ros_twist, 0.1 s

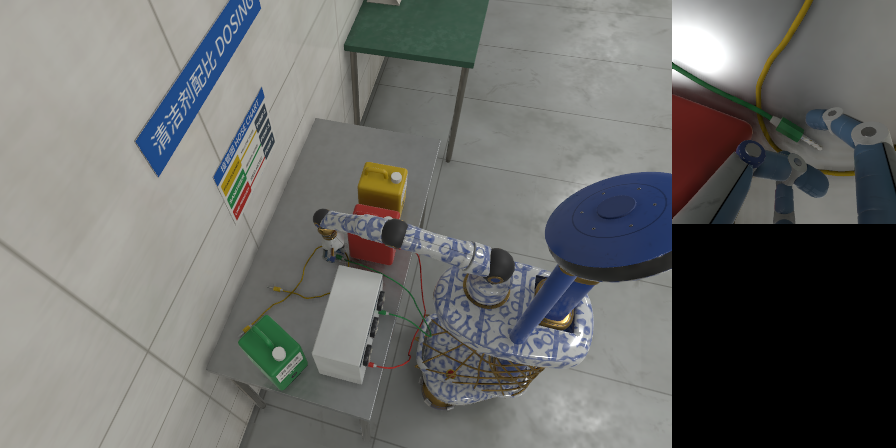R 626 -62 836, -19 3 -98, 96 -19 -19, 46, tips 0 28 103, 28 16 146, -28 16 147. Base. Camera 250 784 2559, 21 -49 -85, -96 -29 -8

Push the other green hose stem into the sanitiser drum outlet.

twist: {linear: {x: -0.001, y: 0.001, z: -0.053}, angular: {x: 0.00, y: 0.00, z: 0.00}}
gripper: {position: 0.046}
thumb: {thumb_x: 0.000, thumb_y: 0.000, thumb_z: 0.000}
index: {index_x: 0.000, index_y: 0.000, index_z: 0.000}
middle: {middle_x: 0.000, middle_y: 0.000, middle_z: 0.000}
cmd_vel: {linear: {x: 0.000, y: 0.000}, angular: {z: 0.00}}
